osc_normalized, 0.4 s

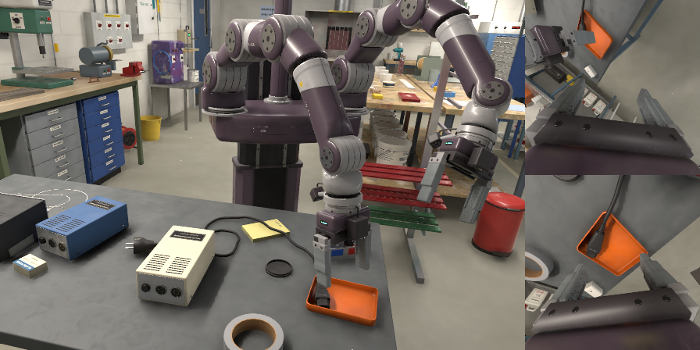R 576 -30 77, 17 7 -98, -37 93 0, 94. L 588 157 204, 29 -44 -85, 12 90 -42, 94. Base. Camera 1131 -341 505, -90 23 -37, 23 97 4

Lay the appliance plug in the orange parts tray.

[-0.269, -0.099, 0.396, 0.027, -0.067, 0.000, -1.00, 0.000, 0.000, 0.000, 0.000, 0.000, 0.000, -1.00, 0.000, 0.000, 0.000]
